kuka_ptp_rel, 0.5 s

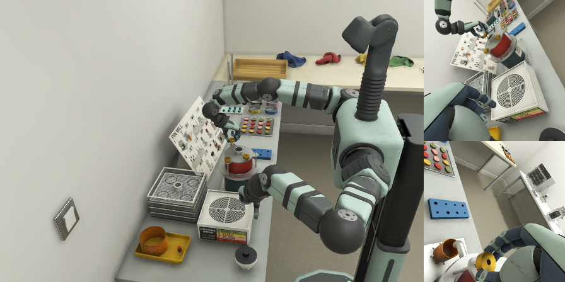R joints 104 1 -23 42 -63 -92 -160, 529 -295 226, 0 0 -100, -86 -50 0, 19, tips 12 24 104, 20 55 105, 6 54 105, -9 36 47. L joints 132 72 56 132 48 -13 -85, 389 198 293, 0 0 -100, -49 87 0, 41, tips 13 -2 104, 12 -76 106, 5 -37 63, -8 -34 56. Torso joints 817. Base. Camera 303 1048 1118, 19 -81 -55, -98 -20 -5

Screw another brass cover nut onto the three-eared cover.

R: PTP_REL {A1 0.19, A2 0.12, A3 0.18, A4 -0.02, A5 0.12, A6 -0.30, A7 -0.12}
R: GRIP(3.6)
R: SET_thumb({thumb_x 1.0, thumb_y 0.6, thumb_z -0.7})
L: GRIP(41.1)
